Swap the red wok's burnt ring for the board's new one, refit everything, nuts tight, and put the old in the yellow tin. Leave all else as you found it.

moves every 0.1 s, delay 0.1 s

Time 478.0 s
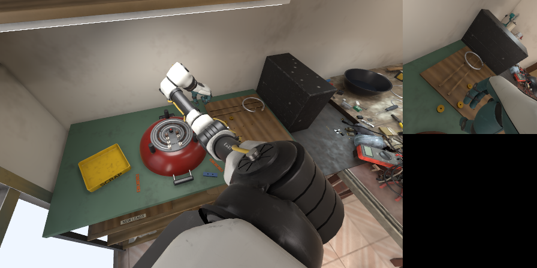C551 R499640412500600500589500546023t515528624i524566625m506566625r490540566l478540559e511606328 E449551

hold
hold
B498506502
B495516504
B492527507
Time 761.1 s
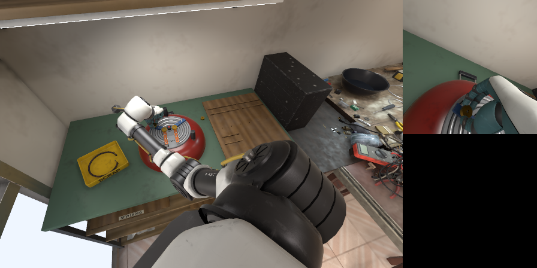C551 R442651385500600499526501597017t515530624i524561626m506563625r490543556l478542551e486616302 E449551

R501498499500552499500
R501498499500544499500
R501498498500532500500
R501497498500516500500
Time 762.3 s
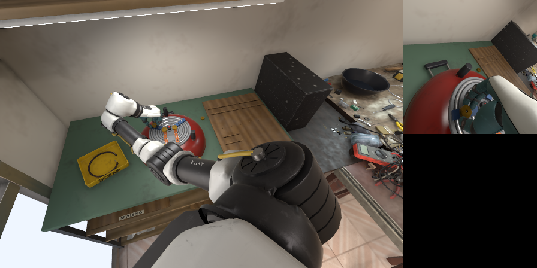C551 R442650385500600499560500580022t516527624i524564626m506564625r489543556l478542551e482612304 E449551

R501496499500445500500t500499500
R500496499501443500500i500503500m500501500r500498504l501498503
R500497499501442500500m500501500l500499503
R500498499500442500500r500498507l501498505
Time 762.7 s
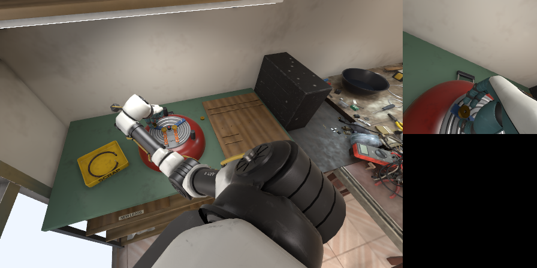C551 R442649385500600500487500599027t515525624i524568626m506568625r490542558l478541552e497621302 E449551

R500499498500443500500r500500504l500499503
R500499498500442501500r500500504
R500500498499443501500l500500502
R500500499499445500500r500500502
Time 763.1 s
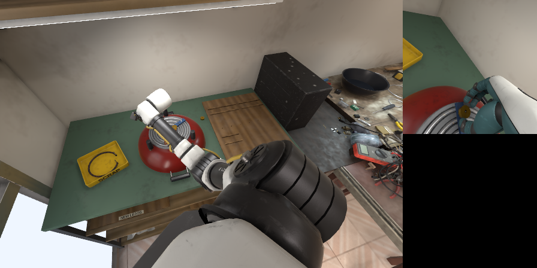C551 R442649385501600501419500559028t515525624i524569626m506568625r490541564l478540556e511619313 E449551

R500500499499446500500r500500502l501500502
R500500499499446501500
R500499499499449501500r500499501l501500501
R500499499499456501500l500500501
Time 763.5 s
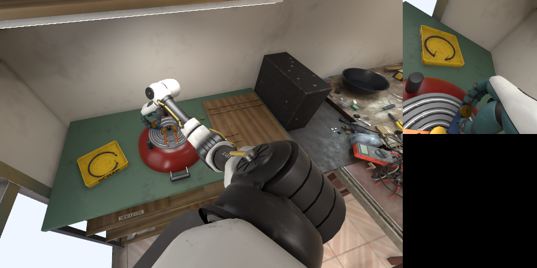C551 R442650385501600501401501488028t515525624i524569626m506568625r490541566l478540558e506607325 E449551

R500499498500465500500
R500499497500479500500
R500498497500492500500
hold
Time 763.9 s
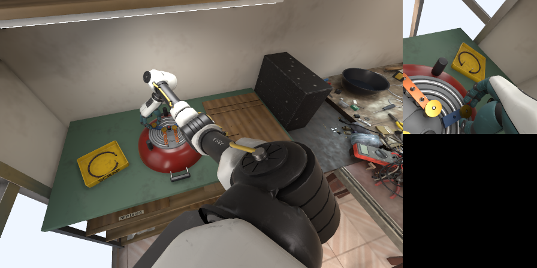C551 R442651385500600500414500449028t515525624i524569626m506568625r490540566l478540559e498598330 E449551

hold
Rt500501500i500497500m500499500
Rt500505500i500494500m500495500
Ri500494500
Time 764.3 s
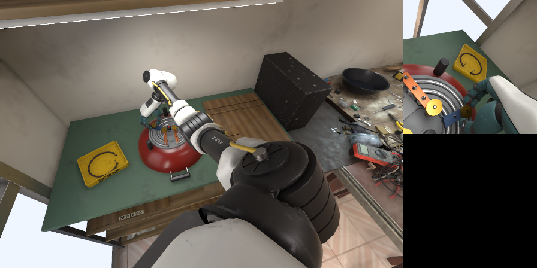C551 R442650385500600500414500449026t515526624i524567626m506568625r490540566l478540559e497598330 E449551

R500498498500501500500t500505500i499494500m500495500
Rt500499500m500495500
R501498498500502500500t500504499i499497499m500499500
R501498499500503500500t500510497i499496498m500498498r500501498l501500498
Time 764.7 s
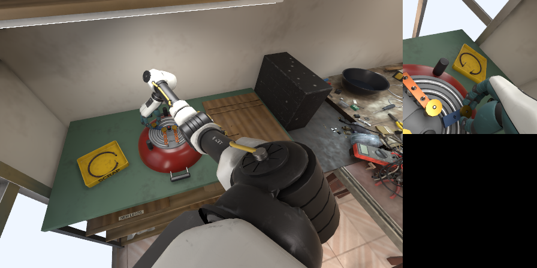C551 R441650385500600500414500450019t515528625i524562626m506562626r490540566l478540559e498598330 E449551

R501498499500508500500t501516495i499494497m500496497r500500497
R500498499501515500500i499493498m500495498l501501497
R500498498501528500500t501514496i499492498m500494498r500500497
R500498498500540500500r500500497l500500498
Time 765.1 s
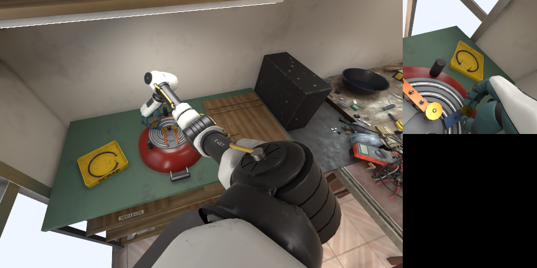C551 R442651385500600500407500464017t515531624i524562625m506563625r490540563l479540556e504605327 E449551

R500498498500548500500r500500497l500500498
R500498499500552500500t502510497i499494498m500495498r500500497l500500498
R500498499500554500500t502509498i499495498r500501497l500501498
R500498499500555500500t502511497i499494498m499494498r500501497l500501498
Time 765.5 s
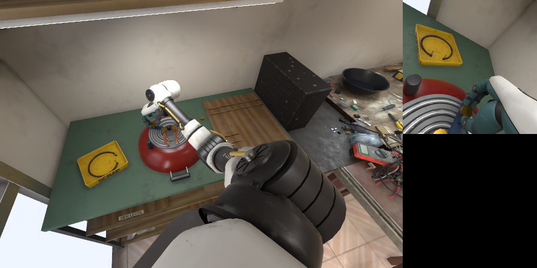C551 R442651385501600500405501530017t514530624i524561625m507563625r490540560l478540554e511618315 E449551

R500498498501556500500t502513497i499493498l500501498
R500498498501556500500t503514496m499493497r500501498l500501498
R500498499500556499500i498493498
R500498499500556499500r500501499
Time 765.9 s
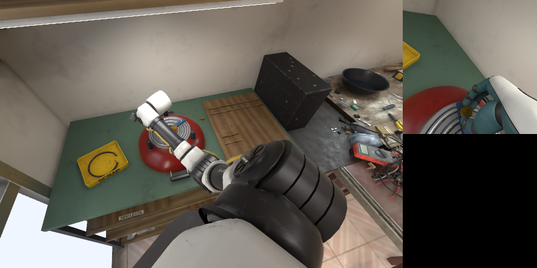C551 R442651385500600500453500588016t515531624i525561625m506563625r490541557l478542551e501622303 E449551

R500498499500557499500m500494498r500502499
R500498499500556499500
R500498499500557499500
R500498499500557499500
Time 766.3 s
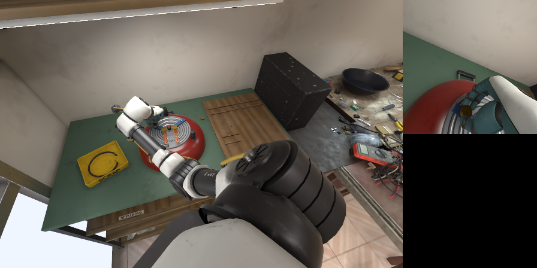C551 R442651385499600500528501596016t515531624i524561626m505562625r490543556l478542551e485615302 E449551

R500498499500551499500
R501498498499543499500
R501497498499529499500
R501497498499514499500
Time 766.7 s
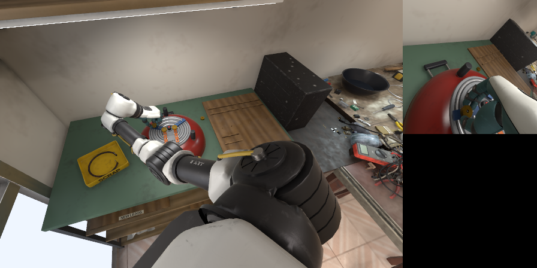C551 R442651385500600500581500558016t515531624i524561626m505563625r490543556l478542551e474601310 E449551

Rt503509498i499495498m501496498
hold
hold
R501497499500496500500t501506498i499496499m500497499
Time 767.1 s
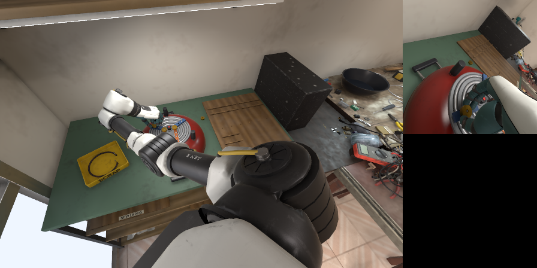C551 R442651385500600500585500553017t516530624i524562625m506563625r490543556l478542551e473599310 E449551

R500496499500490500500t500502500i500499500m500499500
R500496499500477500500t500499500i500501500m500501500
R500496498500465500500t500497500i500503500m500504500
R501497497500455500500t500496500i500505500m500504500
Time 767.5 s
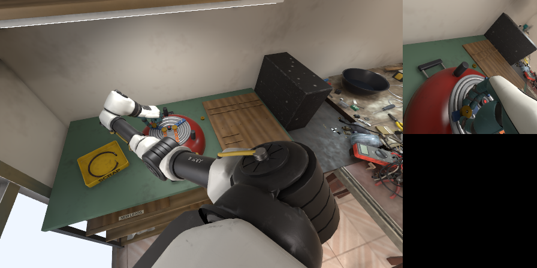C551 R442650385500600499572500570020t516528625i524563626m507564625r490543556l478542551e478608306 E449551

R501496498500448500500
R501496499500445500500i500503500r500499501l500499501
R500496499500443500500i500502500r500499502
R500497499500443501500m500501500r500498506l500499504
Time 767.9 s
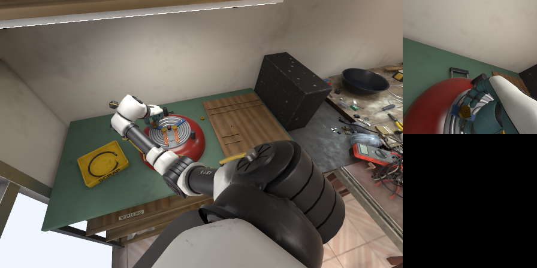C551 R442649385501600499508501600027t515525625i524567626m507567625r490543556l478542551e493620302 E449551

R500497499500442501500r500499504l501497505
R500498498500443500500r500497504l501498505
R500499498500442500500r500499505l501499504
R500500498500443501500
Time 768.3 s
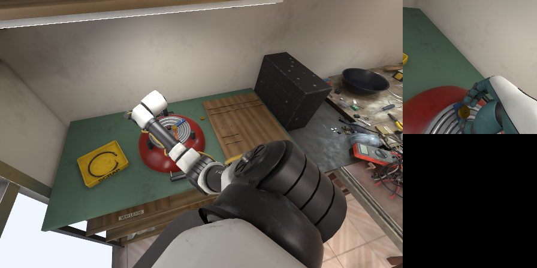C551 R442649385501600500434501575028t515525625i524568626m507568625r490540562l478539557e508621309 E449551

R500500499499444501500
R500500499499445500500l500500501
R500500499499446500500r500500501
R500499499499449501500
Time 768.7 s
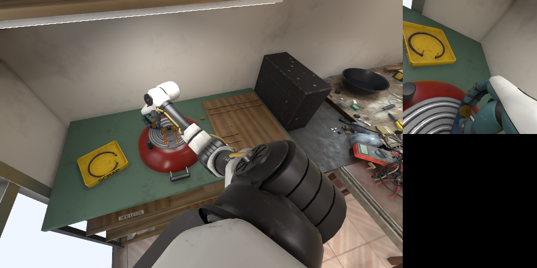C551 R442650385501600501400501506028t515525625i524568626m507568625r490540565l479539559e509611322 E449551

R500499499499455501500
R500499499500465500500
R500499497500480500500
R500498497500492500500
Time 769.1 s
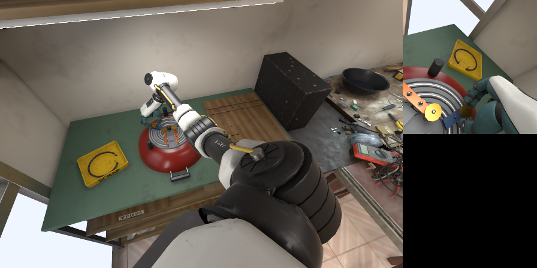C551 R442651385500600501413500451028t515525625i524568626m507568625r490540566l478539559e498598330 E449551

hold
hold
Rt500502500i500498500m500499500
Rt500506500i500494500m500495500
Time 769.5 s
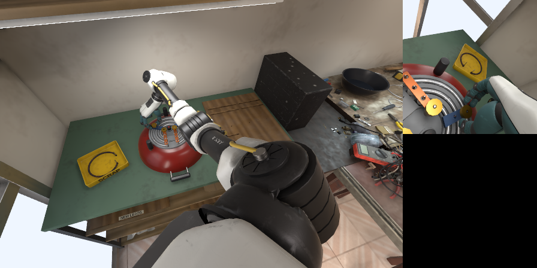C551 R442651385500600500414500449028t515525625i524568626m507568625r490540566l478539559e497598330 E449551

R500498498500501500500
Rt499505500i500494500m500495500
Rt499500500m500495500
R501498498500501500500t500506498i499497499m500498499r500500499
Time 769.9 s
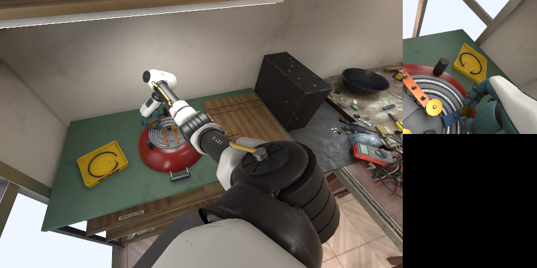C551 R442651385500600500414500449019t515529625i524562626m507563625r490540566l478539559e498598330 E449551

R501498498500503500500t501512496i499496498m499497498r500500497l501501498
R501498499500508500500t502516495i499494498m499495497
R500497499500515500500i499494498r500500497l501500497
R500497498501528500500i498493498m500493498r500500497l500500498
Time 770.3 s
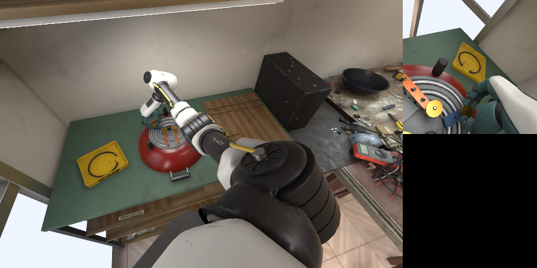C551 R442651385500600500410500456016t515531624i524562625m506563625r490540563l479540557e501602328 E449551

R500498498501541500500m500494498r500500497l500500498
R500498498500548500500r500500497l500500498
R500498498500552500500
R499498498500554500500r500501497l500501498
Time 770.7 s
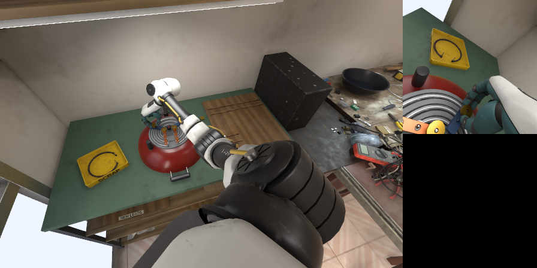C551 R442651385501600500401501512016t515531624i524562625m506563625r490540560l479540555e511615319 E449551

R499498498500555500500
R500498499500555500500l500501498
R500498499501557500500r499501499l500501498
R500498499501556499500
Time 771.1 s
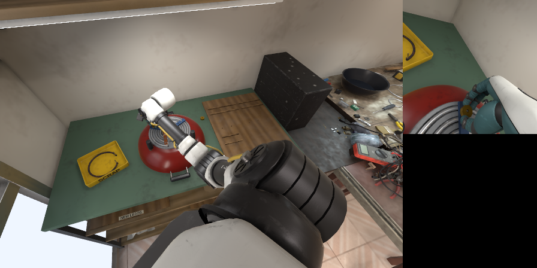C551 R442651385500600499436500577016t515531624i524562625m506562625r490541557l478541552e505622305 E449551

R500498499500556499500
R500498499500556499500r500501499
R500498499500556499500
R500498499500557499500
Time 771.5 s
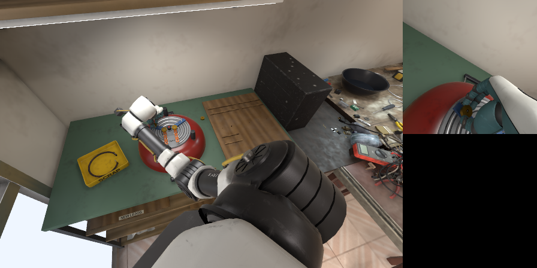C551 R442651385500600499509501600016t515531624i524562625m506562625r490542556l478541551e489618301 E449551

R500498499500557499500
R500497499500551499500
R501497498500542500500
R501497498501528500500
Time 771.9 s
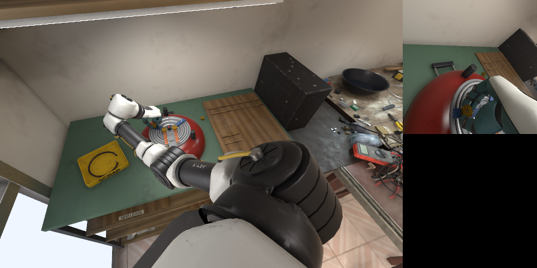C551 R442651385500600499574500567016t515531624i524562625m506562625r490542556l478541551e475603308 E449551

R501497498501513500500
R501497498500504500500
hold
hold
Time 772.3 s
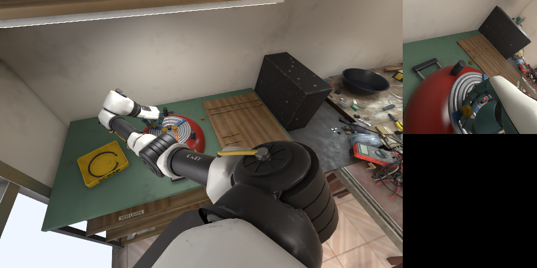C551 R442651385500600500585500553016t515531624i524562626m506562625r490542556l478541551e473599310 E449551

R501497499500496500500t501509497i499494498m500496498
R501496499500490500500t500503500i500498500m500499500
R501495498500477500500t500499500i500501500m500501500
R500495498500464500500t500497500i500504500m500504500
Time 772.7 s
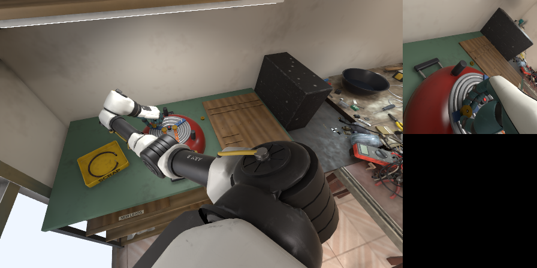C551 R442650385500600499580500560018t516529624i524562626m506563625r490542556l478541551e476604308 E449551

R500496498500455500500t499497500i500505500m500504500
R501496499500449500500
R501497499500445500500i500503500m500502500r500500503l500499501
R500497498500443500500t500499500r500499504l501498505
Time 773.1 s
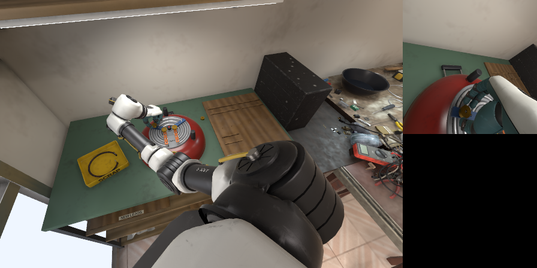C551 R442649385501600499527501596026t515526625i524567626m506567625r490542556l478541551e489618302 E449551

R500497498500442501500r500497504l500499504
R500497499500442501500m501501500r500499505
R500498499500442501500r500500504l500500502
R500499498500443500500r500501503
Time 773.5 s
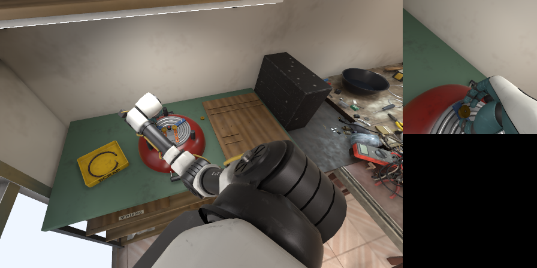C551 R442649385501600500449501586027t515526624i524568626m506568625r490540562l478540555e505622307 E449551

R500500498500444500500r500500502
R499500499500444501500r500500502l500500502
R499500499499445501500
R500500499499447500500r500500501
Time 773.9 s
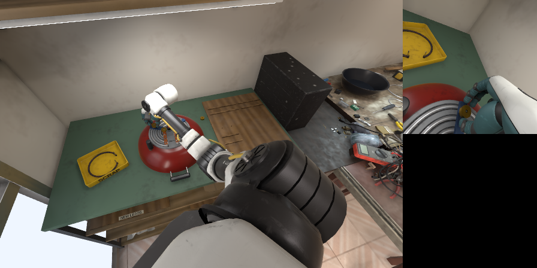C551 R442650385501600501406501534028t515526624i524568626m507568625r490540565l478540557e511617316 E449551

R500499499499449500500l501500501
R500499499499455500500
R500499498499465501500
R500499497500480501500l500499501
